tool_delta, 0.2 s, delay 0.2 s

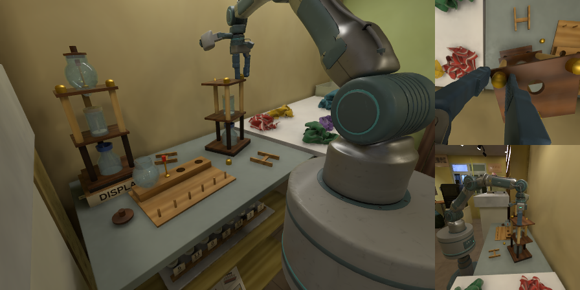R 96 97 1011, 1 100 -1, -87 1 -49, 34. Base. Camera 453, -2 41 91, 100 6 0

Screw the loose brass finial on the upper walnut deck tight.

R513494500500500396500
